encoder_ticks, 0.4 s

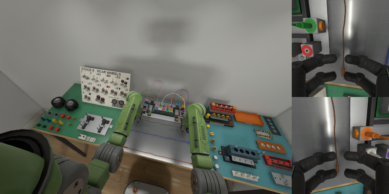R joints -4 -13 60 54 33 -108 41, 547 -170 893, 20 -1 -98, 98 -3 20, 12, tips 18 -14 131, 18 14 130, -18 14 130, -18 -14 131. L joints -4 -9 57 53 36 -111 37, 553 167 893, 17 -1 -99, -98 5 -17, 12, tips 18 14 131, 18 -14 131, -18 -15 131, -18 14 131. Torso joints 786. Base. Camera 111 16 1631, 65 14 -75, 21 -98 0
2001,1897,2729,2663,2424,821,2509,12,18,-14,131,18,14,130,-18,14,130,-18,-14,131,2004,1943,2696,2652,2455,789,2468,12,18,14,131,18,-14,131,-18,-15,131,-18,14,131,786,0,0,2048

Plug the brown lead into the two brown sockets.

2010,1947,2677,2612,2430,838,2431,12,18,-14,131,18,14,130,-18,15,130,-18,-14,131,2005,1961,2650,2635,2422,851,2449,12,18,14,131,18,-14,131,-18,-15,131,-18,15,131,786,0,0,2048
